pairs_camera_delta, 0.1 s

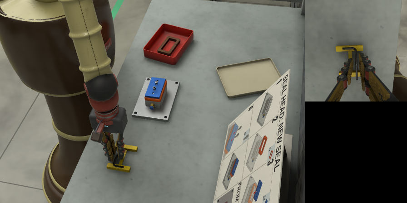R -108 151 1351, 8 69 72, -96 -13 23, 15. Camera 1945, -8 -69 -72

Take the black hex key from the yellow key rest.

position x=+1 y=+5 z=+5 rotation rx=-0.3 ry=+0.1 rz=+0.0
